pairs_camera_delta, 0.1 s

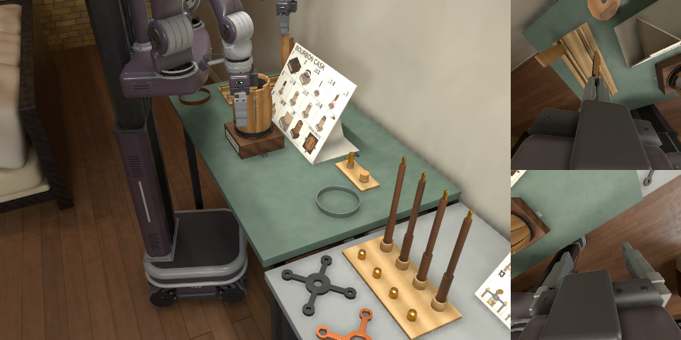R -37 -153 1160, 3 80 60, 4 60 -80, 94. L 119 -563 1770, 4 79 61, -28 59 -76, 6. Base. Camera 1684, -4 -80 -60

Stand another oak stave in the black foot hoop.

R: position x=+0 y=+0 z=+0 | L: position x=-38 y=+12 z=-28 rotation rx=+0.5 ry=+17.9 rz=+14.4 grip=-6 | base forward=+0 left=+0 turn_left=+0.0
